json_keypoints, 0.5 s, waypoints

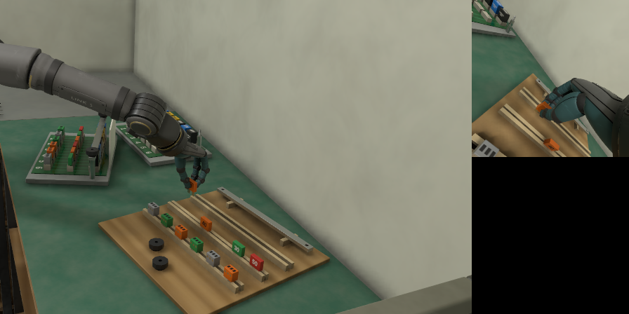R 610 -285 94, 10 2 -99, 97 22 10, 4, tips 13 31 105, 20 48 106, 5 48 105. Base. Camera 200 -1192 590, 45 80 -39, 89 -45 11
{"arm": {"points": [597.4, -287.6, 213.6, 597.7, -287.7, 93.0, 621.4, -282.4, 95.5], "thumb": [12.8, 31.2, 105.0], "index": [20.1, 48.0, 105.7], "middle": [5.1, 48.4, 105.3]}, "base": [0.0, 0.0, 0.000]}

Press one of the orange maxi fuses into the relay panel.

{"arm": {"points": [633.5, -92.0, 240.6, 635.9, -92.3, 120.2, 655.6, -89.0, 122.2], "thumb": [14.0, 43.3, 100.7], "index": [18.7, 41.2, 103.3], "middle": [5.4, 44.1, 103.3]}}
